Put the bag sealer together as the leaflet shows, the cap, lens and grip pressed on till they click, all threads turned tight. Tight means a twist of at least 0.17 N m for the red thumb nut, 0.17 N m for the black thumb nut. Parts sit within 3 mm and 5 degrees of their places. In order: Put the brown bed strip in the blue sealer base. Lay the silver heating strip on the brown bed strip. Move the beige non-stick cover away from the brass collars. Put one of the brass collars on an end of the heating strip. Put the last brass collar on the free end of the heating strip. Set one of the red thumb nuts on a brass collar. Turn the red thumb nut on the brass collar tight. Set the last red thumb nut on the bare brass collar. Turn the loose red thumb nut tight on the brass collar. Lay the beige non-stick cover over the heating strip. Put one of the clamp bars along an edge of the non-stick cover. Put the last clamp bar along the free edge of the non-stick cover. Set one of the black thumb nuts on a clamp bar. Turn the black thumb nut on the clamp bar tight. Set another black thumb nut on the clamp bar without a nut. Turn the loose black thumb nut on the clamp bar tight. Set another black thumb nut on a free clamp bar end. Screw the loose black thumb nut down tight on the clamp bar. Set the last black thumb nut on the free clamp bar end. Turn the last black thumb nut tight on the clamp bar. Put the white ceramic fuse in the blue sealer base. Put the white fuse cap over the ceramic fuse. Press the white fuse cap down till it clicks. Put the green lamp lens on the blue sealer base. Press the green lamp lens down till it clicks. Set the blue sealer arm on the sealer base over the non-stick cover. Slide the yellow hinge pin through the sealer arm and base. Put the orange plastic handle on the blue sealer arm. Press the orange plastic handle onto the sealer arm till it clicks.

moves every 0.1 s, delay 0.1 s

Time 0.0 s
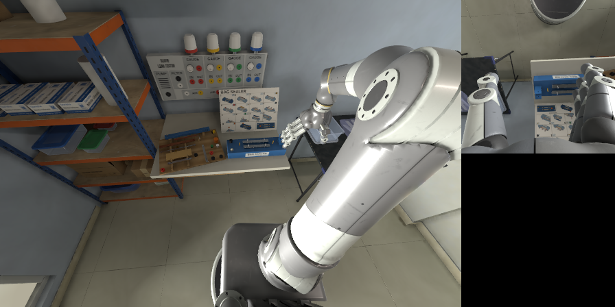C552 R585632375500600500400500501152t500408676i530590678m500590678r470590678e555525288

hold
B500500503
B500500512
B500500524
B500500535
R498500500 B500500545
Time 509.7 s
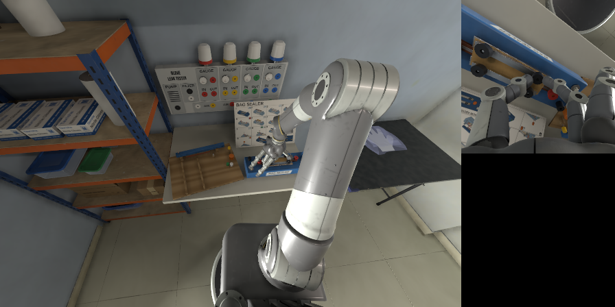C552 R557682379500600500407500463017t500478675i530614666m500518677r470617664e551537315

R500500500500553500500t500514495i500496503m500481492r500493505
R500500500500553500500i500498501r500494504
R500500499500554500500t500510497m500486495r500498501
R500500499500554500500t500503499i500501500m500495498r500504497e480501502
R499500499500546501500t500499500i500501500m500501500r500508495
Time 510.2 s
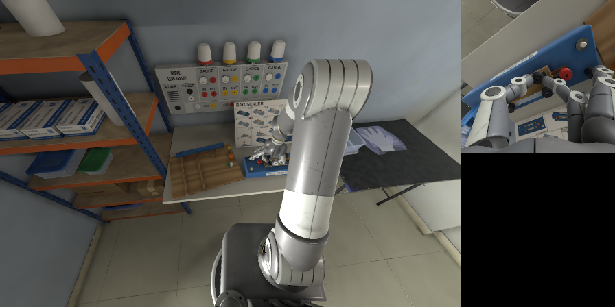C552 R557682379500600500421500562017t500478675i530610669m500518677r470606672e542538317

R499499499500506500500t500497500i500501499m500502500
R499499499500466500500t500497500m500503500
R500498500500449500500t500497500m500503500
R501498500500446500500i500500501
R500499500500446500500i500501499m500502500r500503498
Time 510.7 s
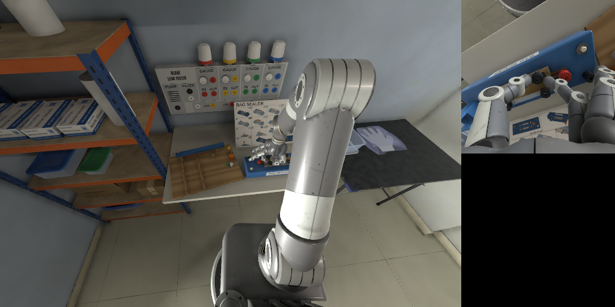C552 R557681379500600500401500516025t500474675i530611668m500522677r470613666e547537315

R500500500500446500500t500499500i500508494m500503500r500507495
R500501500500447500500t500499500i500506495r500508493e513501499
R500501500500447500500t500503501i500515488m500497501r500508493
R500501500500447500500t500504501m500497501
R501501500501455500500t500504500m500496500
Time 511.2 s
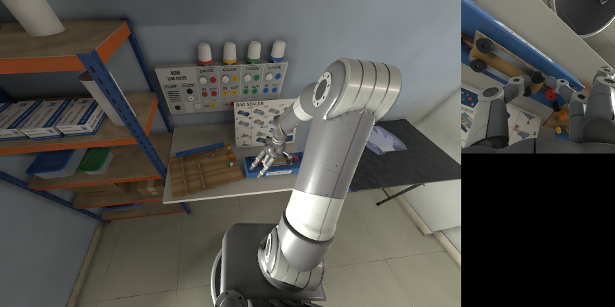C552 R557681379500600500437500423024t500475676i530620661m500522678r470620661e556537315

R500501500501493500500t500503499m500496499
R499501500500533500500t500507497i500499501m500489496r500501499
R499500500499551500500t500512496i500494505m500482493r500497503
R500500500500554500500t500514495i500490508m500480492r500493506
R500500500500554500500t500514495r500492506
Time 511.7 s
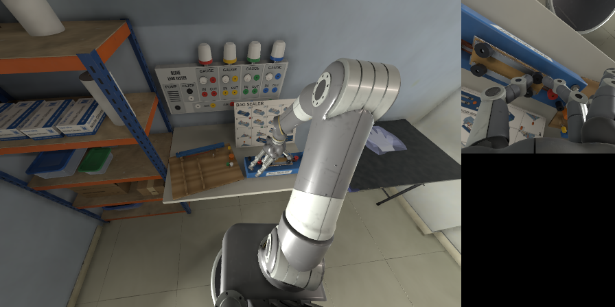C552 R557682379500600500407500462016t500478675i530619662m500518677r470618663e552537315

R500500500500553500500i500492506m500482493r500492506e481500503
R500500500500553500500t500512496i500492505m500484494r500493505
R500500499500553501500t500508497i500495503m500488496
R500500499500553501500t500503499i500502499m500496499r500501499
R499500499500549500500t500499500i500506496m500501500r500504497
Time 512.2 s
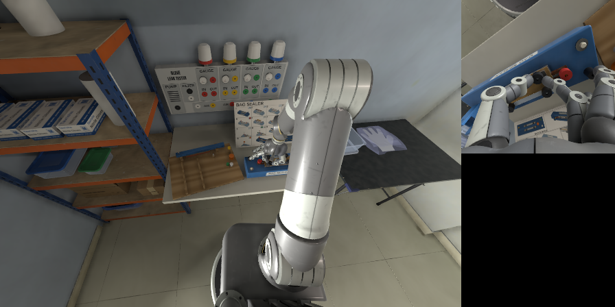C552 R557682379500600501421499561017t500478675i530610668m500518677r470609669e542537316

R499500499500530500500t500498500m500502500
Rt500497500m500503500
R500501500t500496500m500503500
hold
Ri500503498m500503500r500504497
